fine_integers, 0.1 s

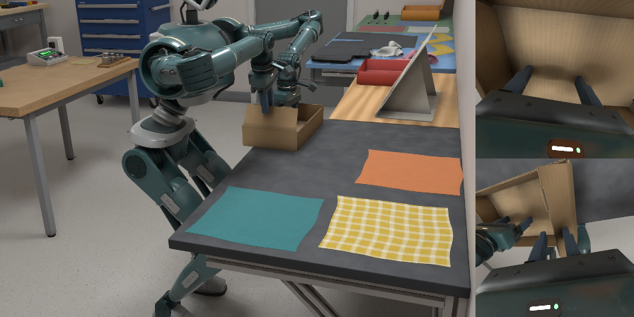R 315 -106 905, 0 25 -97, -3 -97 -25, 31. L 329 58 795, 1 0 -100, -19 -98 0, 85. Base. Camera 809 -1572 1358, -35 86 -37, 93 36 -4
31547,-10650,90456,-28853,501,38,3071,32931,5831,79488,31269,-2995,115,8480,0,0,0

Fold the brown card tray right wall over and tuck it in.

31546,-9799,89955,-28821,480,53,3035,32682,5892,78896,31270,-3052,-20,8502,0,3,0
